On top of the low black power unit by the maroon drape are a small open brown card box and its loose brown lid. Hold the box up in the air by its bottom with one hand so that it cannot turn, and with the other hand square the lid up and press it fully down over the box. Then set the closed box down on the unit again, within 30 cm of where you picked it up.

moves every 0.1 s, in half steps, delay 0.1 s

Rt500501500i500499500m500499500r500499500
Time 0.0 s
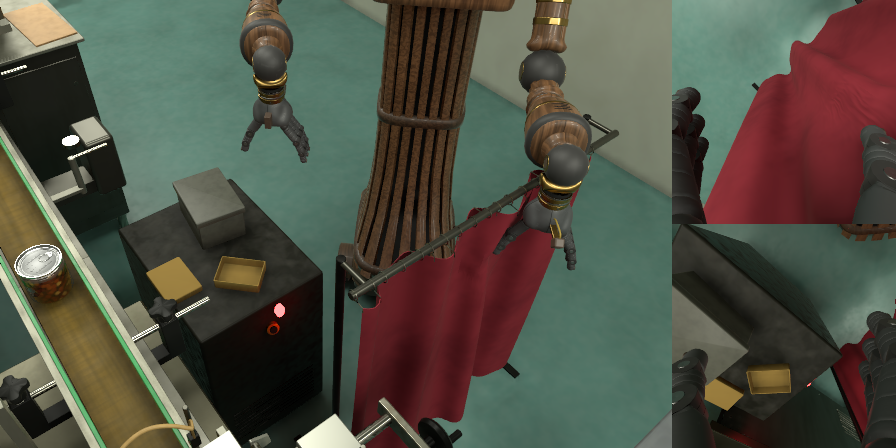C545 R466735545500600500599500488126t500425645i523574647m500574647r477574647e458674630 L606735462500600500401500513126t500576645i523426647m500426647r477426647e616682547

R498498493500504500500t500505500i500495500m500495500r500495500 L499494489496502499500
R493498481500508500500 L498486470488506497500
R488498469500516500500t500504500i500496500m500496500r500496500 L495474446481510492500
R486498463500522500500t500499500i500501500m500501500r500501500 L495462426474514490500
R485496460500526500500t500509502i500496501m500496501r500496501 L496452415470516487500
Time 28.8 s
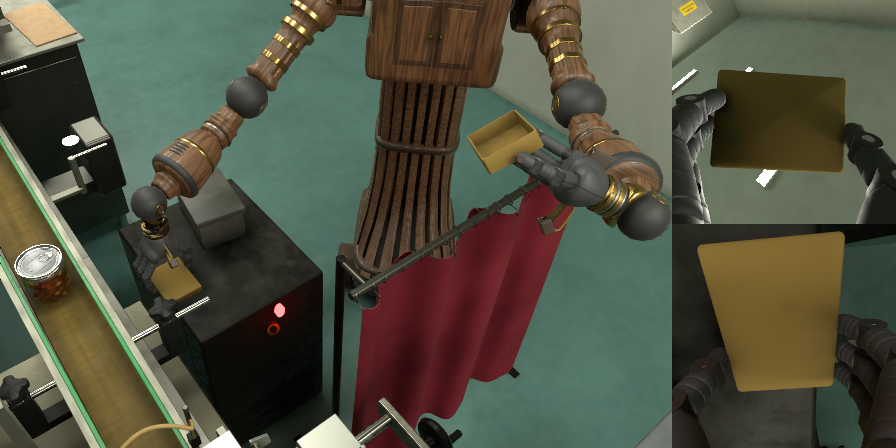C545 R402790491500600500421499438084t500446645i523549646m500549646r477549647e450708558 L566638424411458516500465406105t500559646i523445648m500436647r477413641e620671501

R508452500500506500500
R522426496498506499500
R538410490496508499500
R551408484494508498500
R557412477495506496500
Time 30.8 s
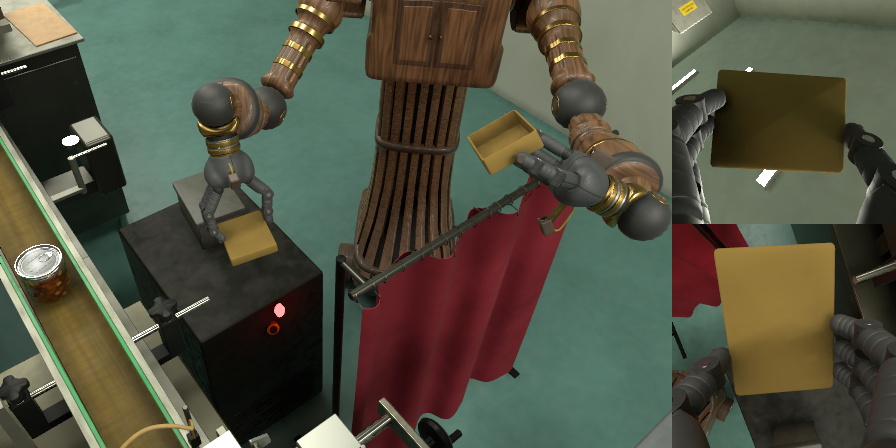C545 R459709455517592464407502463084t500447645i523545646m500549646r477549647e462707546 L566638424411458516500465406105t500559646i523445648m500436647r477413641e620671501

R560424457490506485500
R562424460492506485500
R562424460492506485500
R563424462492506485500
R565424465492504485500
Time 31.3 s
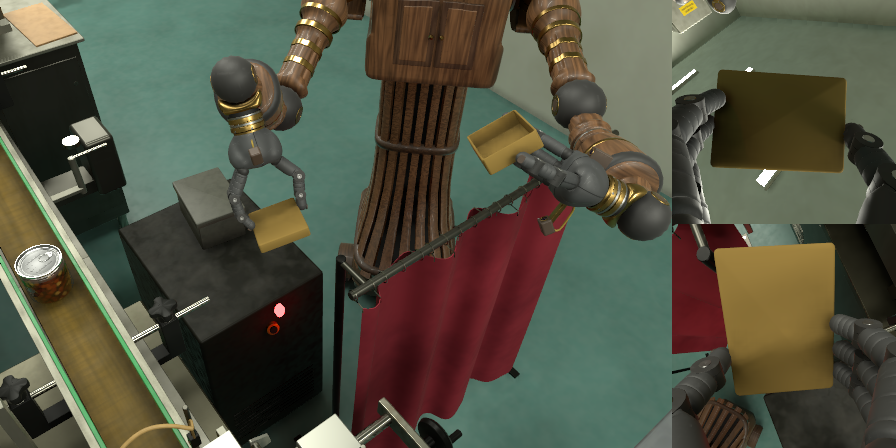C545 R476689444526585455406512468084t500447645i523545646m500549646r477549647e472698533 L566638424411458516500465406105t500559646i523445648m500436647r477413641e620671501

R566424467494504486500
R567424470496504486500
R571424473496502486500
R572426475498502485500
R573426480500502485500
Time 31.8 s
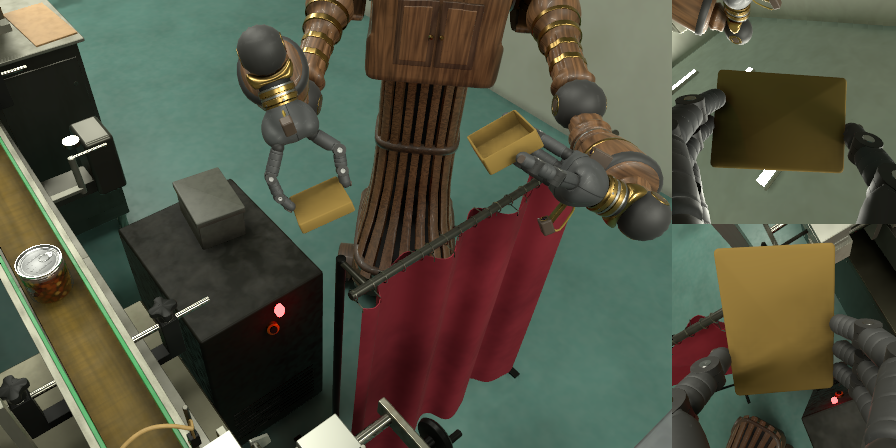C545 R495668435536579451407524470084t500447645i523545646m500549646r477549647e483686523 L566638424411458516500465406105t500559646i523445648m500436647r477413641e620671501

R576426483500500487500
R579430486501500488500
R580432490503500488500
R583434495505500491500
R586436498505500491500
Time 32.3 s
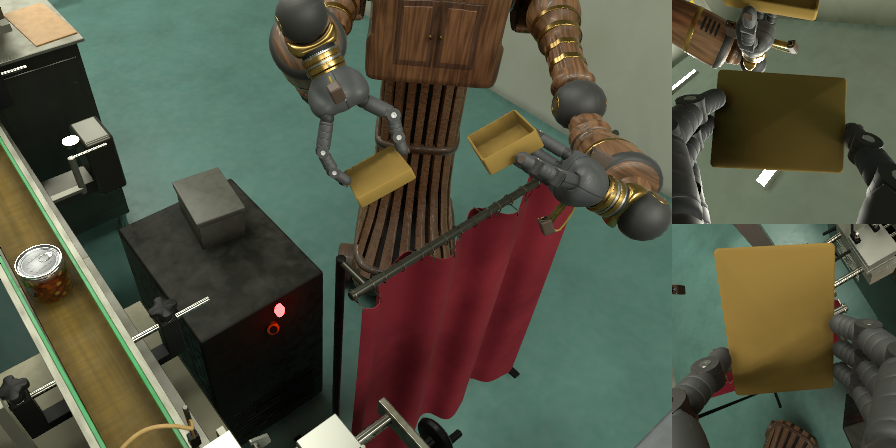C545 R517649431545576453411535472084t500447645i523545646m500549646r477549647e495670516 L566638424411458516500465406105t500559646i523445648m500436647r477413641e620671501

R589438501507500492500
R590442506509502492500
R593448510512502493500
R592454514514502494500
R581462515514502496500
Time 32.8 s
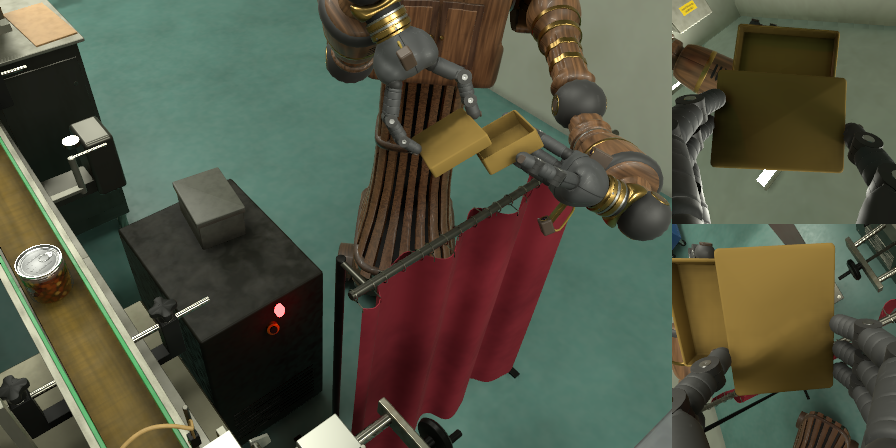C545 R542634433550577459413544476084t500447645i523545646m500549646r477549647e509654514 L566638424411458516500465406105t500559646i523445648m500436647r477413641e620671501

R566472515511504497500
R544484513509504496500
R525492507507502498500
R510496503
Ri500499500
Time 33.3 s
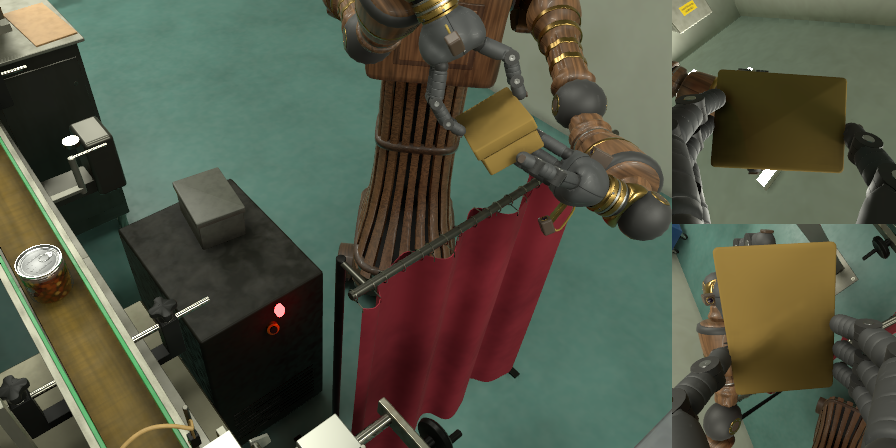C545 R555628436550579465414547483084t500447645i523545646m500549646r477549647e517644515 L566638424411458516500465406105t500559646i523445648m500436647r477413641e620671501

hold
hold
R499498502498502499500
R499498502494504500500
R499498502491506502500
R499498502489506503500
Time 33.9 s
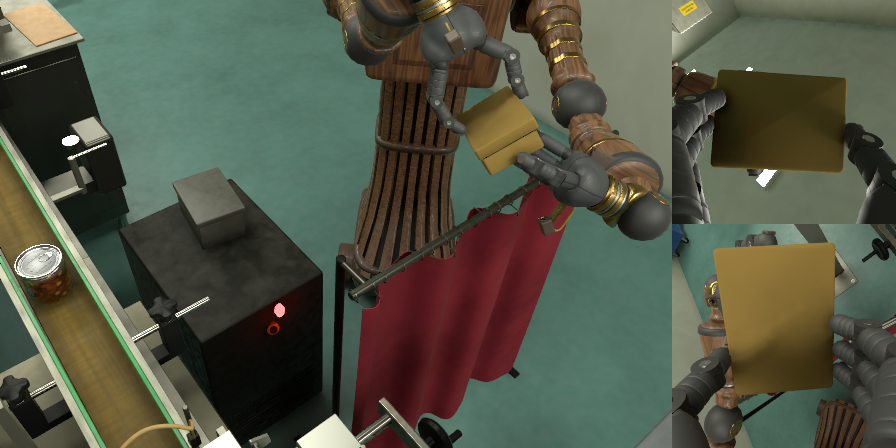C545 R555628436550578463413547483084t500447645i523545646m500549646r477549647e518646515 L566638424411458516500465406105t500559646i523445648m500436647r477413641e620671501

R501498504487506502500
R501496504487508502500
R499498504489508503500
R499498504489506501500t500512500i500497500m500494500r500490499
R499498502491504502500
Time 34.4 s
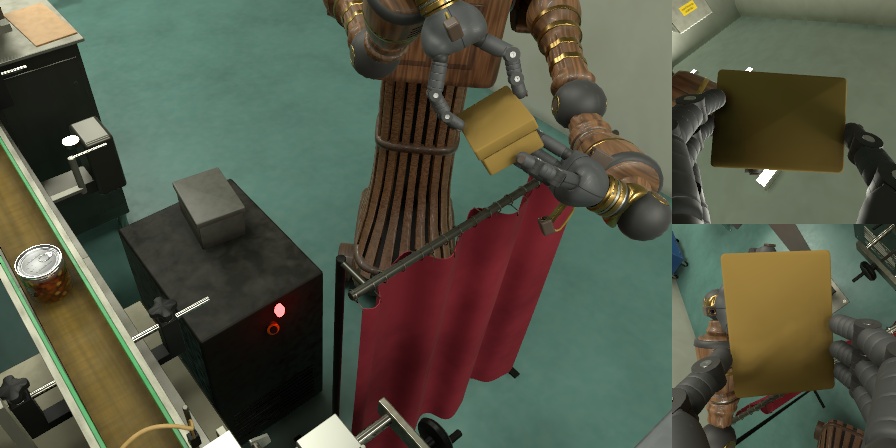C545 R555628436545575451411543484080t500448645i523544646m500546646r477550647e521653515 L566638424411458516500465406105t500559646i523445648m500436647r477413641e620671501

Rr500488499
R499498502498502501500
hold
hold
hold
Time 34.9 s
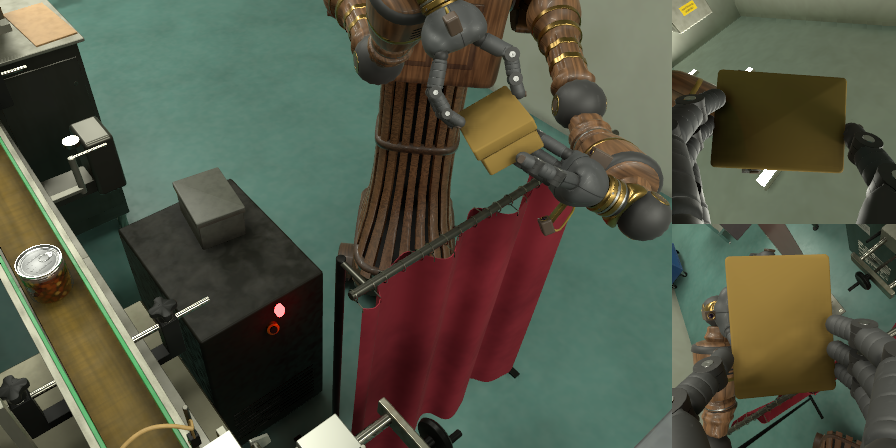C545 R554627436543572446411542484077t500449645i523542646m500544646r477550646e523656516 L566638424411458516500465406105t500559646i523445648m500436647r477413641e620671501

R498498499 L498498499
R495498496 L496498499
R493498496498498499500 L494498500
R492498493 L492496500499498498500
R490498493496498499500 L490496499
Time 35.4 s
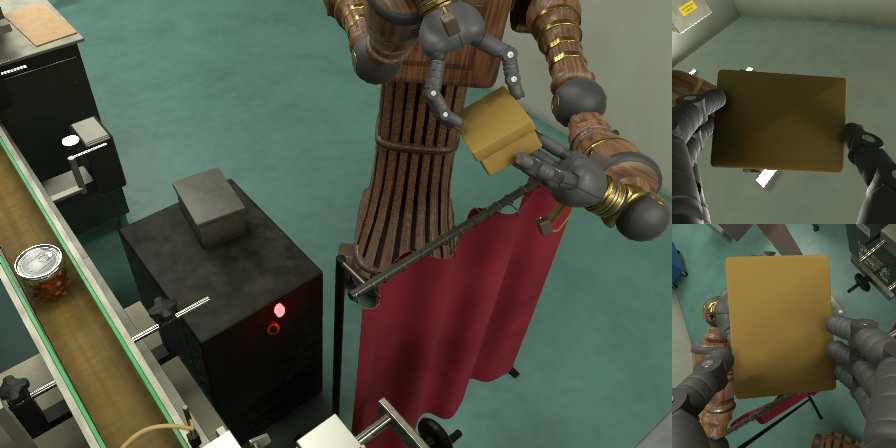C545 R553627436544572446411542483077t500449645i523542646m500544646r477550646e522656515 L565638424410458515500465406105t500559646i523445648m500436647r477413641e620670501

R490498493 L490496499501498498500
R492498493498498499500 L490496499501498498500
R491498495498498499500 L490498499499498498500
R493498496 L492498498
R497498497498500499500 L496498499
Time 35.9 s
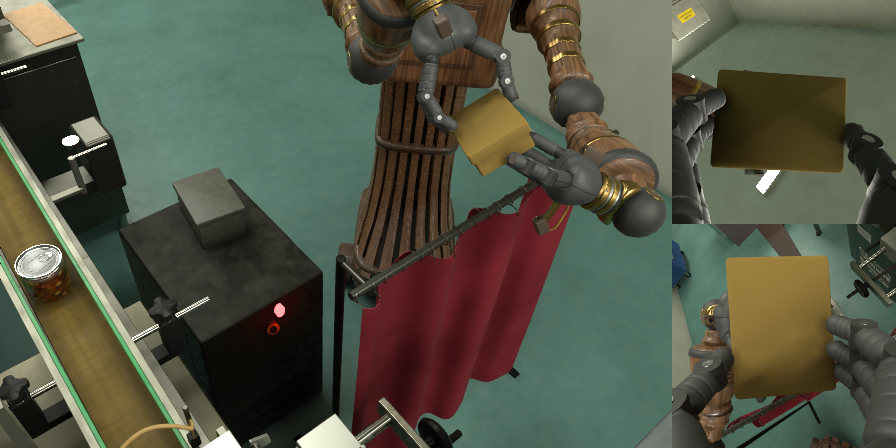C545 R551627433545571445411542481077t500449645i523542646m500544646r477550646e519656515 L563637423409460514501464407105t500559646i523445648m500436647r477413641e619670501

R501502498496502499500
R502506501
R504504501
hold
hold
